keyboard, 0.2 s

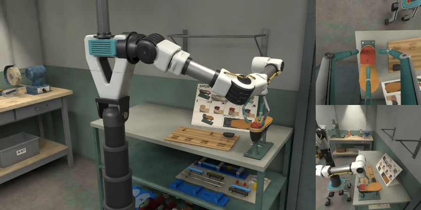R 491 507 1422, 0 100 1, -39 -1 92, 71, tips 0 -42 200, 36 21 199, -36 21 199. Base. Camera 1501, -1 27 96, 100 3 0

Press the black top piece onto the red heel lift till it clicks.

> a5 r15 w14 i2 q2 l6 z5
